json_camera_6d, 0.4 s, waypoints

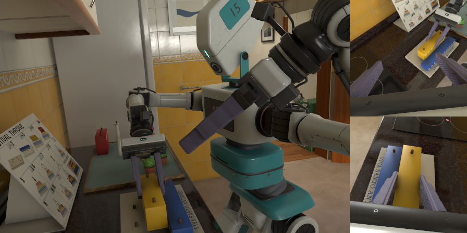R -65 203 771, 20 81 -56, -98 12 -18, 49. L 55 26 499, -62 59 51, 48 -23 85, 128. Base. Camera 450, -8 -97 -22
{"right": {"position": [-0.065, 0.203, 0.771], "rotation": [0.078, -0.578, -0.812, -0.977, 0.119, -0.178], "gripper": 0.049}, "left": {"position": [0.055, 0.026, 0.499], "rotation": [-0.620, -0.772, 0.142, 0.478, -0.228, 0.848], "gripper": 0.128}, "base": [0.000, 0.000, 0.000]}

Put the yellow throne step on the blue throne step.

{"right": {"position": [-0.062, 0.209, 0.774], "rotation": [0.078, -0.579, -0.812, -0.977, 0.118, -0.178], "gripper": 0.039}, "left": {"position": [0.055, 0.026, 0.499], "rotation": [-0.620, -0.772, 0.142, 0.478, -0.228, 0.848], "gripper": 0.128}, "base": [0.000, 0.000, 0.000]}
